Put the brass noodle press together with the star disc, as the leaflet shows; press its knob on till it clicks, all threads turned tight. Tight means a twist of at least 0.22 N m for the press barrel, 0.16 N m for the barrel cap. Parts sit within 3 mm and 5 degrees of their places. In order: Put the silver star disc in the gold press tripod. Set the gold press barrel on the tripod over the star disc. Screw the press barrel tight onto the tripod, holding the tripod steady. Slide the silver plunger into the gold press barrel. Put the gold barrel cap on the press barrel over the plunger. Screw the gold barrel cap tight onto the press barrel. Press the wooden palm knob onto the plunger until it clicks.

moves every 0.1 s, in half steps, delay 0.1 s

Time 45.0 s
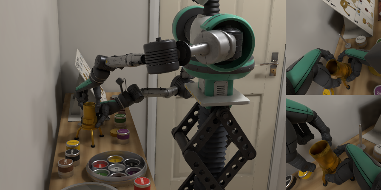C518 R452641602456557431417504556059t515510624i523582625m506586625r490543556l478541551e552625683 L452624598501600500583499445056t515488624i524417626m506417625r490459564l478460557e517555515

L498500500500398502500
L498500500498390502500r500501501l500500501e459516562
Rt500536492i499481497m500481497 L498500502498386500500l500501501
L498498502498386500500e455518591
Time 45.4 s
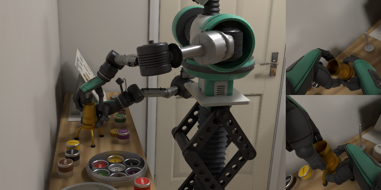C518 R452641602456557431417504556059t515510624i523582625m506586625r490543556l478541551e552625683 L452624598500600500599500514056t515488624i524418626m506418625r490460566l478460559e512558523

L500500502500386500500
L500498502498386500500e468524598
L502500504500386498500e474518600
L502500504500388498500t500495500i500505500m500505500e478490597
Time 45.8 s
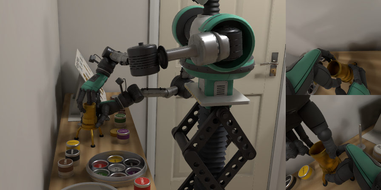C518 R452641602456557431417504556059t515510624i524582625m506587625r490543556l478541551e552625683 L451624599500600501559500580056t515488624i524418626m506418625r490460566l478461559e504563541

L502500502498388498500e482466597
L500498500498410500500t500495500i500505500m500505500e488464575
L500496500500452500500t500501500i500505500m500505500
Li500501500m500505500
